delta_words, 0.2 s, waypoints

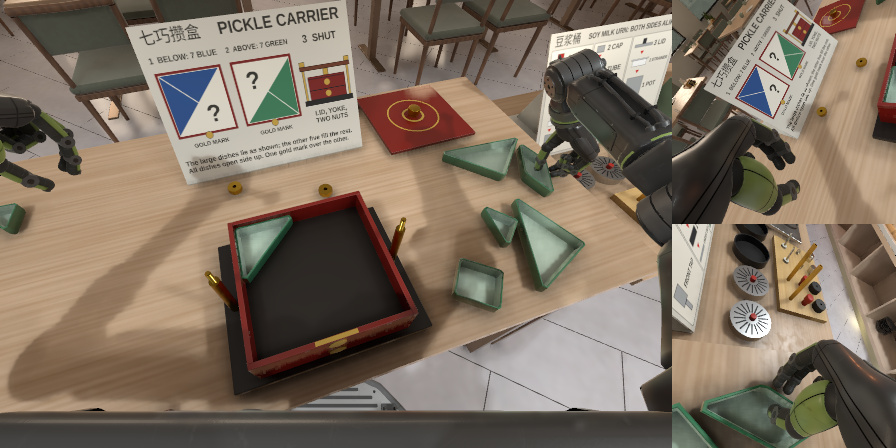R 478 473 484, -13 99 2, 97 13 -22, 18, tips 15 30 124, 24 63 125, 6 63 125, -10 40 66, -22 39 59. L -369 279 276, 1 100 -1, -37 0 -93, 18, tips 15 -30 124, 24 -63 125, 7 -64 125, -10 -40 66, -22 -40 59. Base. Head 0 55. Camera 499, 0 82 57, 100 0 0

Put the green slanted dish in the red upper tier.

R right 1 down 3 tipaway 0 close 1i500500500m500500500r500500500l500500500 L right 0 open 1t500501500i500500500m500500500r500500499l500500499
